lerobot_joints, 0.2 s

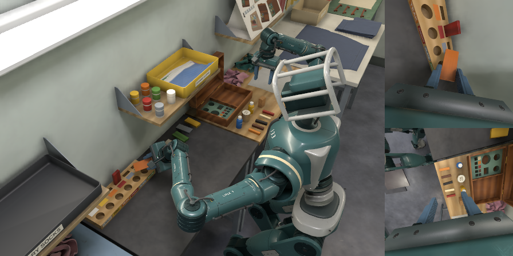R joints 135 69 -94 117 -57 115 -35, 311 -304 1082, 0 -1 -100, 100 -1 0, 58. L joints 100 64 -101 118 53 -63 -50, 543 274 918, 71 1 -71, 65 -41 64, 35. Torso joints 285. Base. Camera -134 1045 1958, 40 -65 -65, -85 -52 0
{"right_j1.pos": 135.1, "right_j2.pos": 68.8, "right_j3.pos": -94.3, "right_j4.pos": 116.6, "right_j5.pos": -56.8, "right_j6.pos": 115.4, "right_j7.pos": -35.0, "right_grip.pos": 53, "left_j1.pos": 99.8, "left_j2.pos": 64.4, "left_j3.pos": -100.5, "left_j4.pos": 118.0, "left_j5.pos": 53.0, "left_j6.pos": -62.5, "left_j7.pos": -49.6, "left_grip.pos": 32, "t1.pos": 285.2, "forward.pos": 0.0, "left.pos": 0.0, "turn_left.pos": 0.0}

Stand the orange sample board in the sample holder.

{"right_j1.pos": 135.1, "right_j2.pos": 68.8, "right_j3.pos": -94.4, "right_j4.pos": 116.6, "right_j5.pos": -56.8, "right_j6.pos": 115.4, "right_j7.pos": -35.0, "right_grip.pos": 53, "left_j1.pos": 98.9, "left_j2.pos": 66.1, "left_j3.pos": -99.0, "left_j4.pos": 117.8, "left_j5.pos": 54.0, "left_j6.pos": -62.2, "left_j7.pos": -43.5, "left_grip.pos": 22, "t1.pos": 285.3, "forward.pos": 0.0, "left.pos": 0.0, "turn_left.pos": 0.0}
